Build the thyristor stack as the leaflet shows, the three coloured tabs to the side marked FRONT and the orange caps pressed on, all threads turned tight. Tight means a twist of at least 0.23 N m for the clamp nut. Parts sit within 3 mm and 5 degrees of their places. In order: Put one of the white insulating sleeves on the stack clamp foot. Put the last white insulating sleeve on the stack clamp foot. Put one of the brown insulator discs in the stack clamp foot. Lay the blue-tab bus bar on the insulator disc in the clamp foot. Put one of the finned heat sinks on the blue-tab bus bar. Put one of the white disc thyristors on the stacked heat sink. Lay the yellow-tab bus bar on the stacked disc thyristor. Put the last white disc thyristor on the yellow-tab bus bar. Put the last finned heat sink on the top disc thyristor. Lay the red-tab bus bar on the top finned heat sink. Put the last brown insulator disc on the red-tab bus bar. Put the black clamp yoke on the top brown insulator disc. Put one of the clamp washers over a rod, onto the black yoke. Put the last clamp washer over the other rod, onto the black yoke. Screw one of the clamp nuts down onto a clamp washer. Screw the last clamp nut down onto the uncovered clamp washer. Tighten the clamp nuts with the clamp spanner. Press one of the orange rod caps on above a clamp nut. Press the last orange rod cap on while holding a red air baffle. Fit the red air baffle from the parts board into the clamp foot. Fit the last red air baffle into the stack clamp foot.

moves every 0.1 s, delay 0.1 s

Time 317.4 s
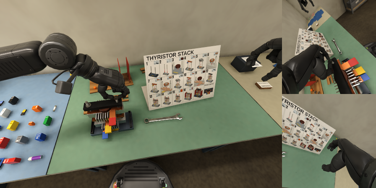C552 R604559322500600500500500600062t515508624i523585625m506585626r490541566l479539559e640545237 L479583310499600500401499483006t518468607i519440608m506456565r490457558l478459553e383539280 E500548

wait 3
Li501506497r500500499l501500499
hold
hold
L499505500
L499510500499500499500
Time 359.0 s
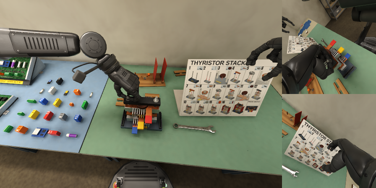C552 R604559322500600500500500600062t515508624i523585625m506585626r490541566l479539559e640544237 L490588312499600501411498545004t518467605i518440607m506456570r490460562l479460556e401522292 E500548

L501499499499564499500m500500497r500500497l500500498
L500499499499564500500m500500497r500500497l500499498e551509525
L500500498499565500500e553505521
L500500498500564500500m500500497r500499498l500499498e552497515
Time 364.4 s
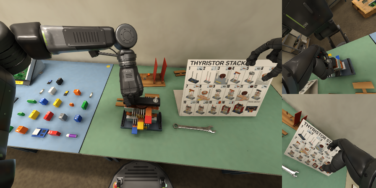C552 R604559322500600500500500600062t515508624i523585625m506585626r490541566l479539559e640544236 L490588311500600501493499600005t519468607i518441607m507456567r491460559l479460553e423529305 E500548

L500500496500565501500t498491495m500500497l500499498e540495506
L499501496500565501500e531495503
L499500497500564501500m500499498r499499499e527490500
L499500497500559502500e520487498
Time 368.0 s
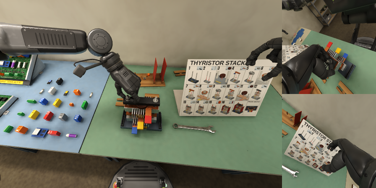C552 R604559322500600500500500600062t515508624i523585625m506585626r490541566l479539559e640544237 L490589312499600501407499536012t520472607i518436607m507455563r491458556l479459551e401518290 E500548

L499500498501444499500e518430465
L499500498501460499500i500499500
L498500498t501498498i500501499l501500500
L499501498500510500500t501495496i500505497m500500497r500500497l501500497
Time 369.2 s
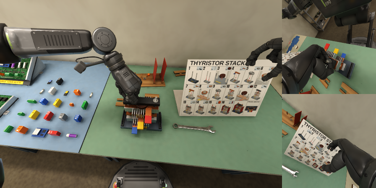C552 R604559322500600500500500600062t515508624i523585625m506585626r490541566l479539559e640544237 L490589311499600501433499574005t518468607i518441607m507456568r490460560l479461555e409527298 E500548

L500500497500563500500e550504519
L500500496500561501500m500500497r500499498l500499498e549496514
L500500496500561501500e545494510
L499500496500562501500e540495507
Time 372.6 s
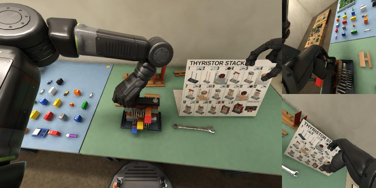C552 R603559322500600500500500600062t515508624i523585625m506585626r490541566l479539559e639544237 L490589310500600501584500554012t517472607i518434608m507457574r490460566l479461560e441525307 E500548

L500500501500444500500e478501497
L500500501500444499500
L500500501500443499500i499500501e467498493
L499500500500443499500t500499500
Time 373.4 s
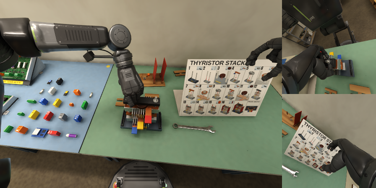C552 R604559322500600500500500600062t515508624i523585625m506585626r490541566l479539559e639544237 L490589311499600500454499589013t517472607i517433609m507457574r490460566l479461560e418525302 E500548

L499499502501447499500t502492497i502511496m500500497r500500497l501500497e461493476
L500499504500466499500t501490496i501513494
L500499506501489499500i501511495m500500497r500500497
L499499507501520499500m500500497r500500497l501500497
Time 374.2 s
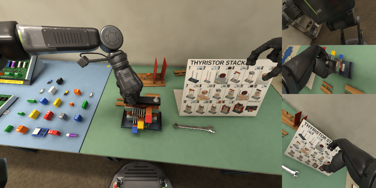C552 R604558322500600500500500600062t515508624i523585625m506585626r490541566l479539559e640545237 L490589311499600501451499587002t523465605i519443604m506453570r490460560l479461554e412527300 E500548

L502499500500561500500m500500497r500499497e550501516
L502499499499561500500l500499498e548496512
L503499498499562501500m500500498e545493508
L503499497500562501500m500501498r500499499
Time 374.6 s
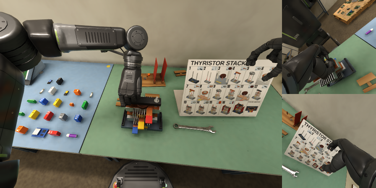C552 R604559322500600500500500600062t515508624i523585625m506585626r490541566l479539559e640544236 L490589311500600501535499594002t523465605i519443604m506453566r490459557l479460552e432527306 E500548

L503499496500563501500l500499499e532495503
L502499495500563501500m500501498r500499499e526490500
L502498495500557501500t497498500l500499500e519487498
L502498494500538501500t499500500i500501500m500500501l500500501e511491498
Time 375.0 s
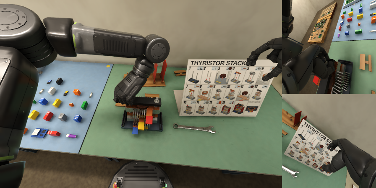C552 R604559322500600500500500600062t515508624i523585625m506585626r490541566l479539559e640545236 L489589311500600501587499550002t523465604i519443605m506454564r490458557l478459551e439526306 E500548

Lt500501500i500499500m500499501r500501501l500501501e508495499
Lt499502500
Lt498502500i500498500
Lt498502500i500498500
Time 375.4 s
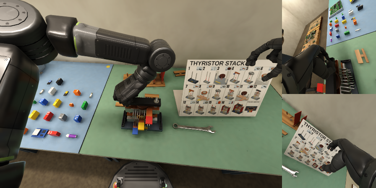C552 R604559322500600500500500600062t515508624i523585625m506585626r490541566l479539559e639545236 L490589311500600501596500529006t526467605i519441605m506453565r491459557l478460552e442524306 E500548

Lt497503499i499496500
Lt497503499i499498499
Lt498503500i500499500
Lt498502500
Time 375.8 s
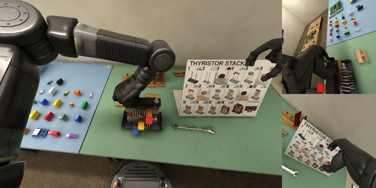C552 R603559322500600500500500600062t515508624i523585625m506585626r490541566l479539559e639544237 L490589310500600501596500529011t523471605i518438605m506453565r491459557l478460552e442524307 E500548

hold
Lt499500500
Lt500499499
Lt500498499
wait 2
L500499498500493500500
L501499498500483500500t501499500
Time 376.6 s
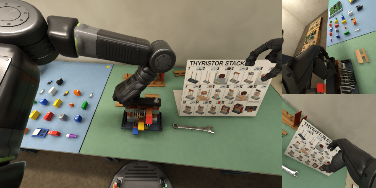C552 R603559322500600500500500600062t515508624i523585625m506585626r490541566l479539559e639544237 L490589310500600501596500529011t523471605i519438605m506453565r491459557l478460552e442524307 E500548

L502499498500466499500e498504501
L501499499500452499500
L500499500500443499500t500499499e483502499
L500499501500440499500t500499500
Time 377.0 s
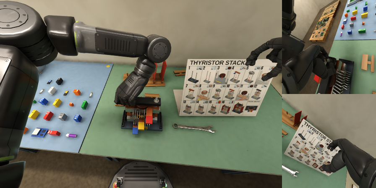C552 R603559322500600500500500600062t515508624i523585625m506585626r490541566l479539559e639544237 L491589310500600501572500569010t524470605i519438605m506453565r491459557l478460552e440524307 E500548

L500499501500439499500t500500501e469502496
L499499500500439499500t500501500e462501493
L499499500500440500500
L499499500500440499500e455496485
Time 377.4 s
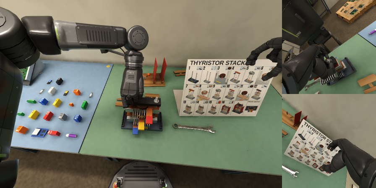C552 R603559322500600500500500600062t515508624i523585625m506585626r490541566l479539559e639544237 L491589310500600501501499600010t524470605i519438605m506453565r491459557l478460552e429525305 E500548

L499499500500439499500
L498499501501440499500t498501501i500499501m500502504r500500502l501500502e449499477
L498499500501440499500t496501502i499498502m500501504l500500503
L498499500501440499500t494498502i499500502m500503509r500500508l501501507e460484470
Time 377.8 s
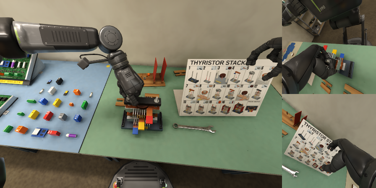C552 R604559322500600500500500600062t515508624i523585625m506585626r490541566l479539559e639544237 L491589311499600501423499564011t522471605i519438606m506454568r491459559l478460553e407524296 E500548

L498499500500439499500t496496501i500503502e473466467
L499499500500444499500t498495500
L499499499500462498500i499498501
L499499499500487499500t500497498i500501499m500500499
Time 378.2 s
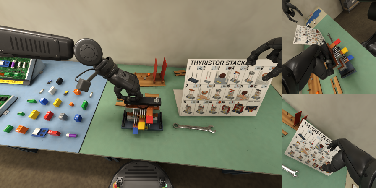C552 R604559322500600500500500600062t515508624i523585625m506585626r490541566l479539559e640544237 L491588311499600501400499503007t518469607i519439608m506456574r491459565l479461559e401514288 E500548

L500500500500519500500t501494497i501505497m500500497r499500497l500500498e499519511
L500500500500544501500t501491496i501508496
L501500499500559500500t501493497i501506498m500500497l501500497e519540533
L501500498500563500500t500492496m500500497r500500497l501499497
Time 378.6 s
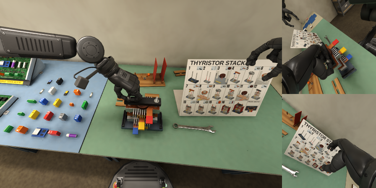C552 R604559322500600500500500600062t515508624i523585625m506585626r490541566l479539559e640544237 L491589311499600501405499531005t518468606i518440606m506456572r490460563l479461557e401517289 E500548

L501500498500564500500t500492496i501506497m500500497e540522531
L500500498499564500500m500500497r500500497l500500498e548516529
L500500497499564501500m500500497r500499497l500500498
L500500497500563501500e552504520
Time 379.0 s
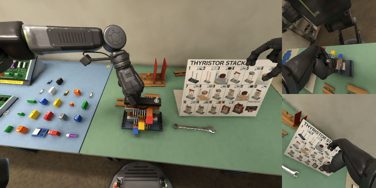C552 R604559322500600500500500600062t515508624i523585625m506585626r490541566l479539559e640544236 L491589311500600501458499591005t519468606i518440606m506456568r490460560l479460555e414527301 E500548

L500500497500563501500m500500497r500499497l500499498
L500499497500564501500e546499510
L500499497500564501500i501506498m500500497r500499498l500499498e540497507
L499499497500564501500
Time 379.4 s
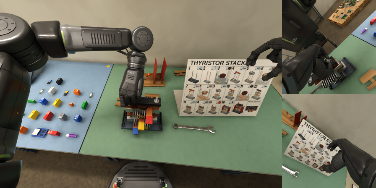C552 R604559322500600500500500600062t515508624i523585625m506585626r490541566l479539559e639544236 L491588310500600500547500588005t519468606i518440606m506456565r490458557l478459552e435528307 E500548

L499499497501564501500e527483498
L499500497501560501500t499494497i501505498m500499499r500499499l500499500e521480496
L499499497501541501500t499498499i500502499m500499500r499500500l500500501
L499500498500519501500t499500500i500500499m500500501r500501500
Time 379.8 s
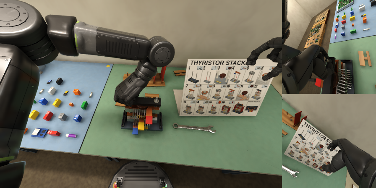C552 R603559322500600500500500600062t515508624i523585625m506585626r490541566l479539559e639544237 L490589310500600501594500534006t521468606i518439607m506455563r490458556l478459551e442523307 E500548

Lt499501500i500499500l500501500
Lt499502500i500498500
Lt499503500i500498500
Lt499503500i500498500
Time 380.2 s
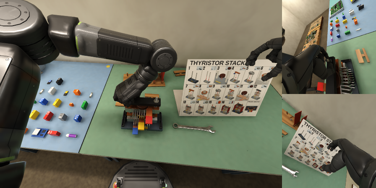C552 R603559322500600500500500600062t515508624i523585625m506585626r490541566l479539559e639544237 L490589310499600500595500530009t520470606i518437607m506456564r490459556l478459551e442523307 E500548

Lt499503500
L499499499t499502500
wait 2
Lm500501503r500500503l501500502
Lt499499500i499499500m500501506r500501504l501501503
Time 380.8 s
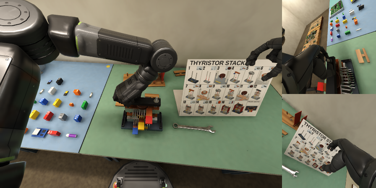C552 R603559322500600500500500600062t515508624i523585625m506585626r490541566l479539559e639544237 L490589310499600501595500530012t519473606i518436607m506456564r490459556l478459551e442523307 E500548

Li500499501m500500506r500499505
Lm500500506r500501506l501501505
Li500499501m500500504
Lm500500503
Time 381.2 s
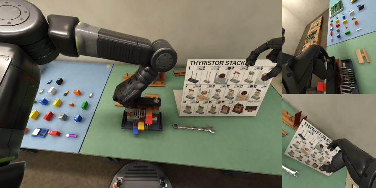C552 R603559322500600500500500600062t515508624i523585625m506585626r490541566l479539559e639544237 L490589310499600501595500530011t518472606i518435607m506456571r490459562l479461555e442523307 E500548

Lr500500502l500500502
L499499499500498500500t499504500i499496500
L499498499500493500500i499495500m500500501
L499497499500480499500t499503500i499496500l500500501e497501500
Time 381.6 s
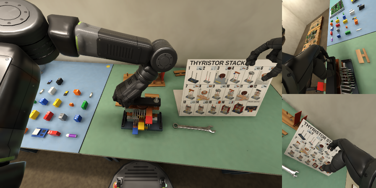C552 R603559322500600500500500600062t515508624i523585625m506585626r490541566l479539559e639544237 L490589310499600501594500533016t517474606i517432608m506456574r490460566l479461559e442523307 E500548

L499498499500463499500i500499500e494501500
L500499500500449499500
L500499501500444500500e482503499
L500499501500443499500
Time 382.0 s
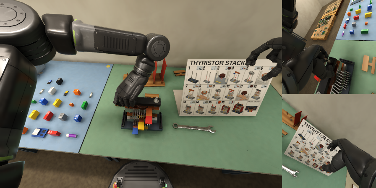C552 R603559322500600500500500600062t515508624i523585625m506585626r490541566l479539559e639544237 L491588310500600501568500573017t517475606i517431608m506457574r490460566l479461560e440524307 E500548

L499499501500443499500e470499495
L499499500500442499500
L499499500500442500500e460497489
L499499500500443499500
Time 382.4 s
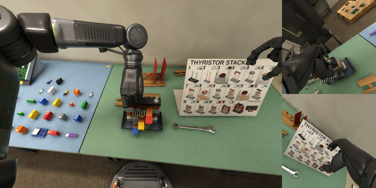C552 R603558322500600500500500600062t515508624i523585625m506585626r490541566l479539559e639544237 L491588310500600501499499600017t517475606i517431608m506457574r490460566l479461560e429524305 E500548

L499498500500443499500e453502483
L498499500500443499500
L498499500500443499500
L498500500499451497500t500499500i500501500e463490475
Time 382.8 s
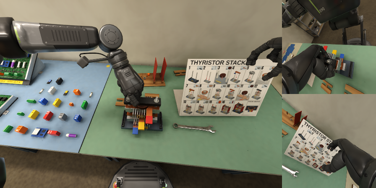C552 R604558322500600500500500600062t515508624i523585625m506585626r490541566l479539559e640544237 L491588311499600501425499566017t517475606i517431608m506457574r490460566l479461560e408524296 E500548

L499501500497465493500t501495499i501505498m500500498r500500499l500500499
L498502500496480492500t501492498i501508497m500500497r500500497l501500497
L498502500t501491497i502509496m500500497
Lt500502501i500498502m500500502r500500501l500500501
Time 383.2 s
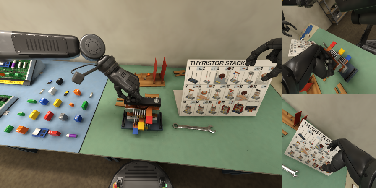C552 R604559322500600500500500600062t515508624i523585625m506585626r490541566l479539559e639544237 L491589311507600497407507537009t518470605i518436606m506456572r490460564l479461558e400524292 E500548

Lt499505502i499495503l500500502
Lt499502501i499500502m500500502
Lt500494498i501510496m500500498r500499499l500500499
Lt502486495i503516493m500500497r500500497l501500497
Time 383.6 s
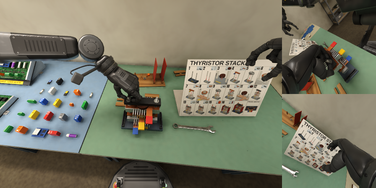C552 R604559322500600500500500600062t515508624i523585625m506585626r490541566l479539559e639544237 L491589311507600497407508537009t517471605i518438607m506456574r490460565l479461559e399524291 E500548

Lt502485494i503515493m500500497
Lt502484494m500500497r500500497l501499497
Lt502484493i502514493m500500497r500500497
L499500498500503499500m500500497l500500498
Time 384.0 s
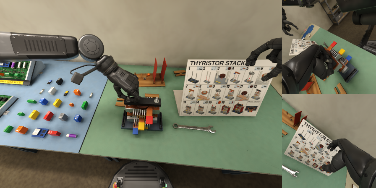C552 R604559322500600500500500600062t515508624i523585625m506585626r490541566l479539559e640544237 L491589311507600497407508537006t518468606i520440607m506456570r491460562l479460556e399524291 E500548

L500501498500509499500i501515492m500500497r500500497l500500498
L500501497500515500500m500500497l500500498
L500501497500517500500
L500501497500517500500t502485491m500500497r499499498l500499498
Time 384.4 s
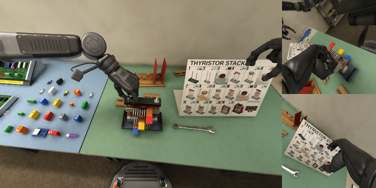C552 R604559322500600500500500600062t515508624i523585625m506585626r490541566l479539559e640544237 L491589311507600497413508548005t518468606i524441607m506456566r491460559l479460553e401526293 E500548

L500501497500517500500e513505510
L500501497500518500500
L500501497500518500500m500499498r500499499l500499499
L499501497500518500500
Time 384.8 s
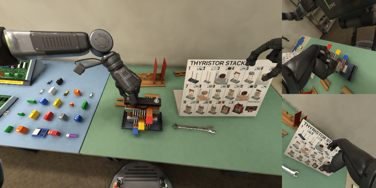C552 R604559322500600500500500600062t515508624i523585625m506585626r490541566l479539559e640544236 L491589311506600495425508566005t519468606i524441607m506456564r490459557l479459552e405528296 E500548

L499501497500518500500e517501509
L500501497500518500500t501485492r500499499
L500501498500518500500
L500501498500518500500t501485491i498515490
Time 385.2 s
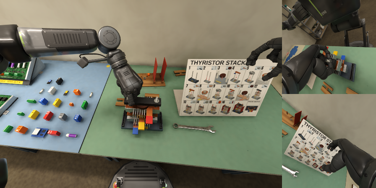C552 R604559322500600500500500600062t515508624i523585625m506585626r490541566l479539559e640544237 L491588311505600494441507580005t520468606i524441608m506455562r490458556l478458551e411528299 E500548

L501501498500518500500
L501501498500514500500t500492496i498509495
Lt501500500i505502500
L501501499499503499500t500501500i506500500
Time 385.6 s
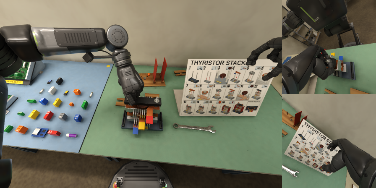C552 R604559322500600500500500600062t515508624i523585625m506585626r490541566l479539559e640544237 L491588310503600494458507591006t521468607i520440608m506455562r490458556l478458551e417530303 E500548

Lt499502500i505499500
Lt499503501i502498500
Lt498504501i501496500m500500501r500500501
Lt496507500i498492500m500501505r500502503l501502503
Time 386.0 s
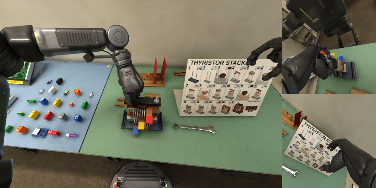C552 R604559322500600500500500600062t515508624i523585625m506585626r490541566l479539559e640544237 L492588310504600493459508591009t522470606i524438608m506455563r490458556l478458551e417530303 E500548

Lt495509501i495493500m500502507r500502506l500502505
Lt495508501m500502508r500501504l500501504
Lt496506501i496499499m500500506r500500503l500501502
L499500499i498500500m500499505r500500502l500500502
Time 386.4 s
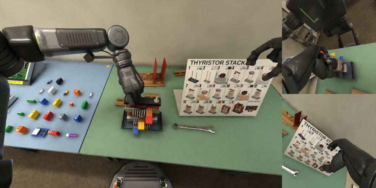C552 R604559322500600500500500600062t515508624i523585625m506585626r490541566l479539559e639544237 L492588310504600493459508591018t517477606i520431608m506457570r490459561l478460555e416530303 E500548

Li498500499
Lt499501501i498500500r500500502
L499500500500500500500t500500501r500500502l501500502
Lr500500502
Lt500499501r500500502
